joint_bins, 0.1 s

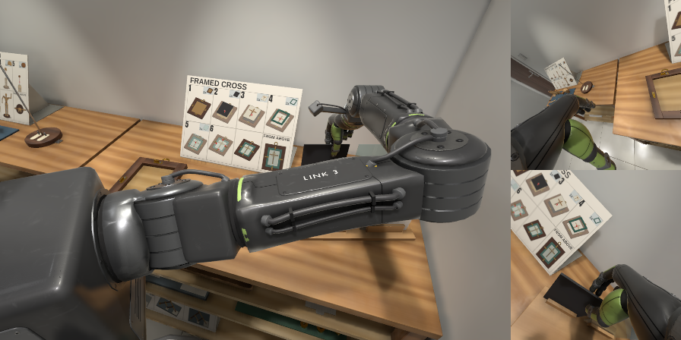R joints 54 114 -67 92 103 -42 0, 325 -655 180, 0 0 -100, 94 -33 0, 22, tips 15 28 124, 23 65 126, 7 66 125, -10 40 66, -21 39 60. L joints 100 49 -70 120 75 -98 67, 446 170 313, 0 0 -100, -100 0 0, 96, tips 15 12 123, 21 -106 124, 4 -106 125, -13 -107 122, -28 -104 102. Torso joints 346. Base. Camera -202 -248 630, 72 -24 -65, -31 -95 0

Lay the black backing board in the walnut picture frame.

128 128 129 129 128 128 129 60 128 128 128 128 128 128 128 128 128 128 128 128 128 128 128 128 128 128 128 128 128 128 255 128 128 128 128 128 128 128 128 128 128 128 128 128 128 128 128 128 128 128
